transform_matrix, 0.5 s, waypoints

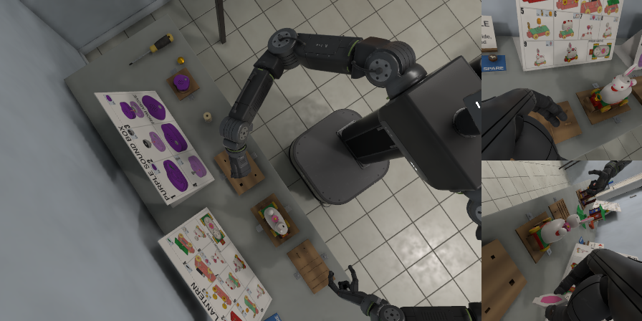R 532 -222 913, 41 0 -91, 1 100 0, 6, tips 13 26 104, 13 50 106, 5 38 53, -8 35 48, -18 35 43. L 435 245 926, -38 -70 -61, -90 14 41, 52, tips 12 -7 105, 20 -71 106, 5 -72 105, -8 -33 55, -18 -33 50. Base. Camera 559 -168 2058, -5 -7 -100, -82 57 1
right matrix: -0.911 0.006 0.412 0.532 0.007 1.000 -0.001 -0.222 -0.412 0.002 -0.911 0.913; gripper: 0.006; thumb: 0.013 0.026 0.104; index: 0.013 0.050 0.106; middle: 0.005 0.038 0.053; ring: -0.008 0.035 0.048; little: -0.018 0.035 0.043
left matrix: 0.203 -0.903 -0.380 0.435 -0.701 0.137 -0.699 0.245 0.683 0.408 -0.605 0.926; gripper: 0.052; thumb: 0.012 -0.007 0.105; index: 0.020 -0.071 0.106; middle: 0.005 -0.072 0.105; ring: -0.008 -0.033 0.055; little: -0.018 -0.033 0.050
base: 0.000 0.000 0.000

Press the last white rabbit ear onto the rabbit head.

right matrix: -0.914 -0.007 0.407 0.517 -0.006 1.000 0.005 -0.090 -0.407 0.002 -0.914 0.952; gripper: 0.000; thumb: 0.014 0.037 0.101; index: 0.015 0.039 0.102; ring: -0.008 0.036 0.047; little: -0.018 0.034 0.043
left matrix: 0.203 -0.903 -0.380 0.435 -0.702 0.136 -0.699 0.245 0.683 0.408 -0.606 0.926; index: 0.019 -0.072 0.105; middle: 0.005 -0.073 0.105; ring: -0.008 -0.034 0.054
